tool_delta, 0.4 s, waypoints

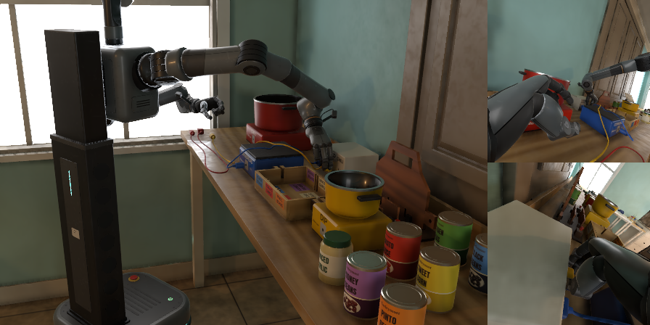R 290 529 1623, 14 99 -6, 9 -7 -99, 17, tips 10 33 122, 25 66 125, 6 67 125, -14 43 57. L -110 433 1997, 33 37 -87, -86 49 -12, 24, tips 17 -19 123, 26 -74 125, 6 -44 75, -13 -40 66. Base. Camera 574, 0 31 95, 100 -1 0

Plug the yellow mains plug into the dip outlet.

R512496499501496497485t513543474i498472488m500475487r500499499 L498499500500500500501t500501500i500501500m500500500r500500500
